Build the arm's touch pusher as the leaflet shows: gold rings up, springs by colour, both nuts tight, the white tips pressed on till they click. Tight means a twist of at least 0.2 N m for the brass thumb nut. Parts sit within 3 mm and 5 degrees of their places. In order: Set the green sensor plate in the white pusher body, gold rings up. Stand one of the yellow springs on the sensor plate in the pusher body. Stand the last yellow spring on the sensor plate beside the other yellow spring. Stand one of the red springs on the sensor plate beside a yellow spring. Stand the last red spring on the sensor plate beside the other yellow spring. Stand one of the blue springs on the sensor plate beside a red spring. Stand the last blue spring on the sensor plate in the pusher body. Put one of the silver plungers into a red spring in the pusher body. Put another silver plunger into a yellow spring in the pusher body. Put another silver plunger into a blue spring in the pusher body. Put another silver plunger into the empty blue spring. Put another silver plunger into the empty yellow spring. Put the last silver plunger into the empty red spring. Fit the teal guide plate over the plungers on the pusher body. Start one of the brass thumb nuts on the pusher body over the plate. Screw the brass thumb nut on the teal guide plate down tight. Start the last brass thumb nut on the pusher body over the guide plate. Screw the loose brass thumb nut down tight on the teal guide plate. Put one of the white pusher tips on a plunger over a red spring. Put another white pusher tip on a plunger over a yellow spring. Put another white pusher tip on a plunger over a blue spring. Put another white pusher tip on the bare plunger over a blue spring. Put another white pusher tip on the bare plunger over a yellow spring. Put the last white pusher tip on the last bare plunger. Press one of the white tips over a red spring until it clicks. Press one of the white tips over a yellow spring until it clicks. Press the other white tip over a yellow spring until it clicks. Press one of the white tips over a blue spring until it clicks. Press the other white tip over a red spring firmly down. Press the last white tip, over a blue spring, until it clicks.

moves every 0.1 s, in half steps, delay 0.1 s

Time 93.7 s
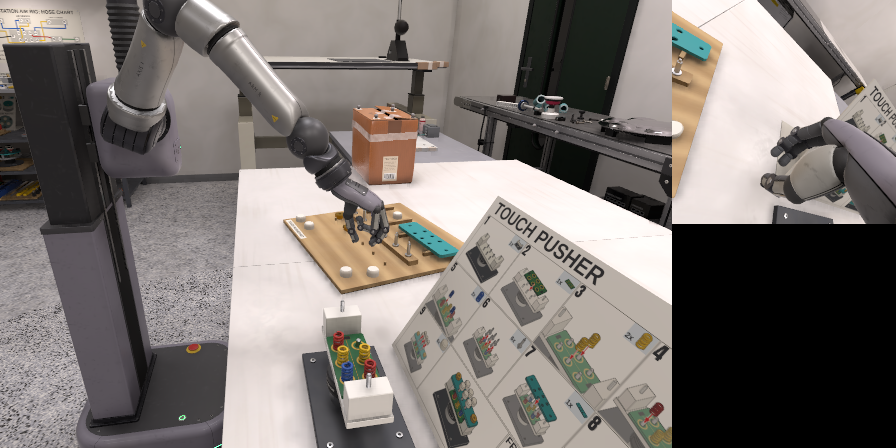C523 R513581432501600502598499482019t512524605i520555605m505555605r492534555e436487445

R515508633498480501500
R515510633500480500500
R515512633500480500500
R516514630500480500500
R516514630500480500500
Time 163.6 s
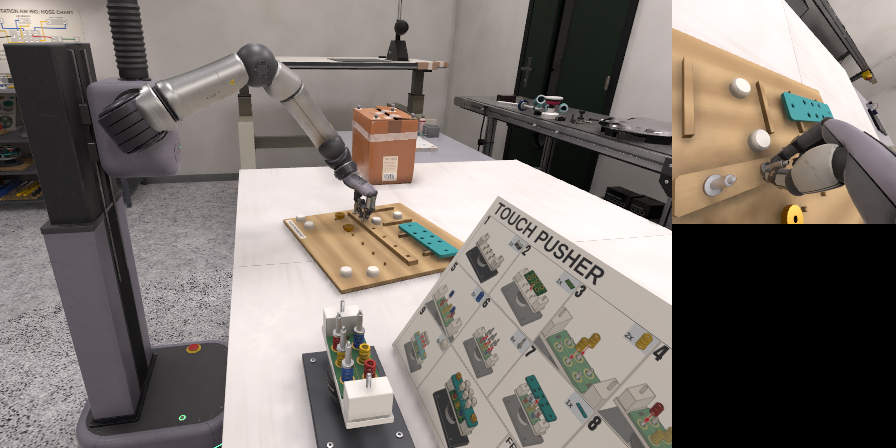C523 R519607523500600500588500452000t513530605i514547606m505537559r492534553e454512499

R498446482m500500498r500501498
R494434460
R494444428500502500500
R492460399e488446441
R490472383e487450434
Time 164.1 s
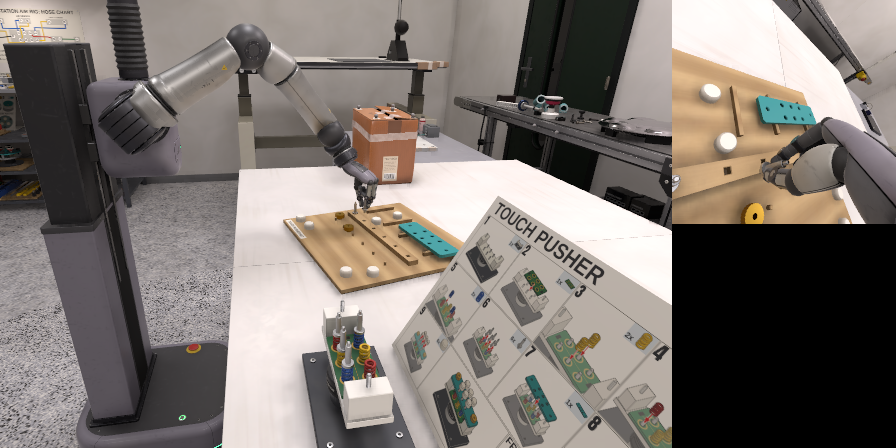C523 R518596511501600500588499452000t513530605i514547606m505537557r492535551e451501491

R491476378e486456435
R489476379500502500500e484460438
R489476379
R489476379498502501500
R491476378498502501500
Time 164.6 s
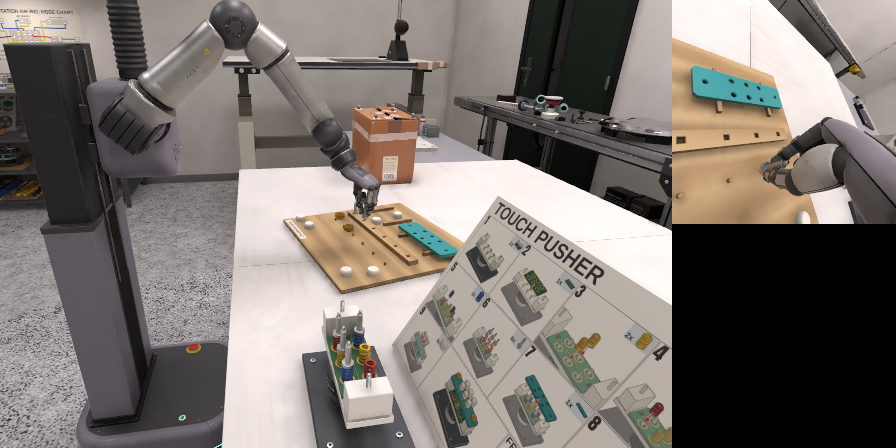C523 R517591484501600500587500451000t513530605i514547606m505537557r492535551e448492477

R491476378e480476433
R489476379500502500500e481480428
R489478379e478484427
R489478379498502501500e477488428
R491476378498502501500
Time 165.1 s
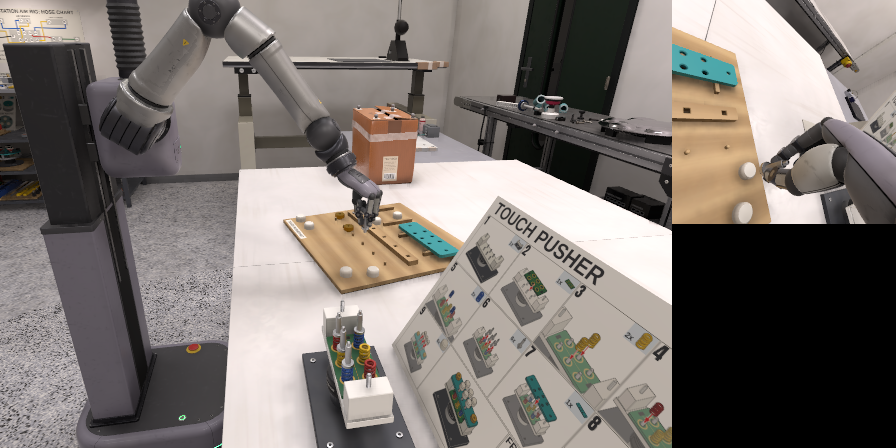C523 R515586456500600500587500450000t513530605i514547606m505537557r492535551e443487462

R491476380
R491476378500502500500
R490476381
R489476379500502500500e460514406
R489476379e455524402
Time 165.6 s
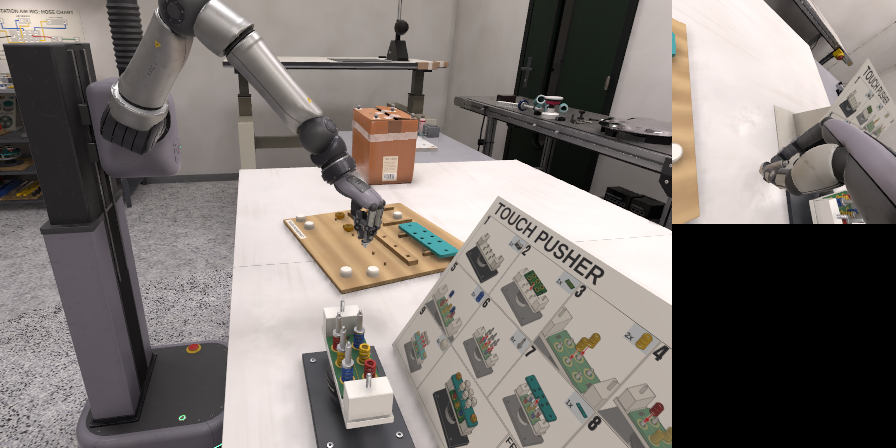C523 R513581428500600500586500449000t512530605i514547606m505537557r492535551e436488443

R489478379498502501500e453532402
R490478381e453540409
R491476380498502501500e456544418
R491476380e467540435
R491478378500502500500e477536453
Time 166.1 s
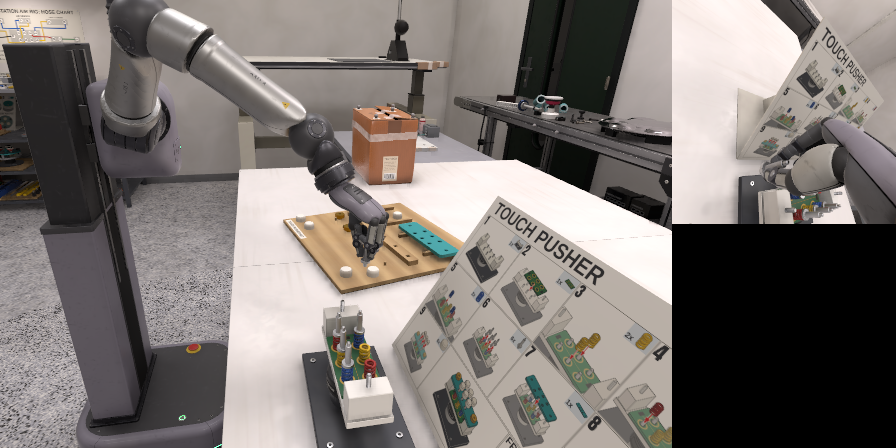C523 R512576400500600500585500448000t512530605i514547606m505537557r492535551e426497423

R490478381e487536462
R491482380e494542466
R493490384497500499500
R493522403
R492554431
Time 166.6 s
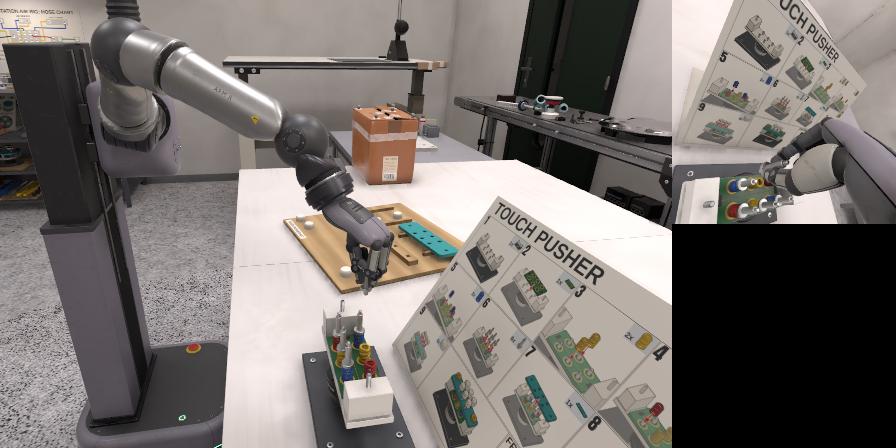C523 R510574374500600500585500448000t512530605i514547606m505537557r492535551e424507414

R496566463
R499558485
R499536498
hold
R499502503500502500500
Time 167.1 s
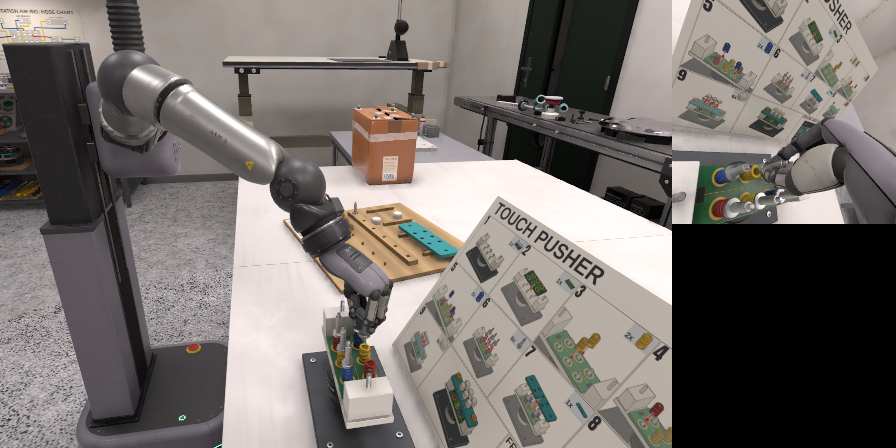C523 R510586369500600500585500447000t512530605i514547606m505537557r492535551e427514411

hold
hold
R501506502
R502514499
R500520500
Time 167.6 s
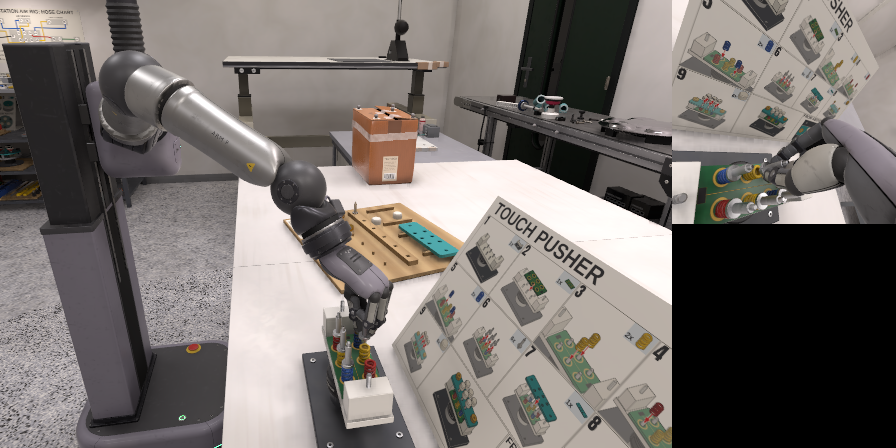C523 R510587369500600500585500447000t512530605i514547606m505537557r492535551e427515412

R500520500
hold
R499504503
R499500503
hold
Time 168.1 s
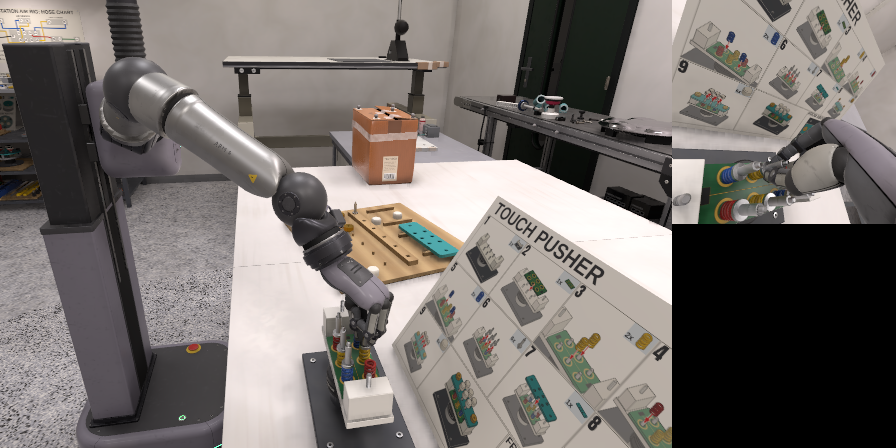C523 R510590369500600500585500447000t512530605i514547606m505537557r492535551e428517411

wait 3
R499500503
hold
hold
R499500504
Re513490512
Re524482521
Re531480527
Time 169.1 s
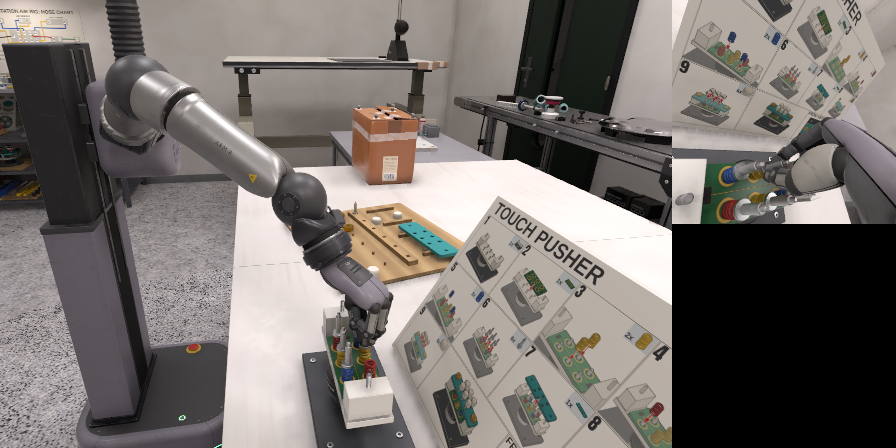C523 R510590369500600500585500447000t512531605i514547606m505537557r492535551e430515413

Re528484526
Re528488524
Re528490524
Re528492524
Re528494524
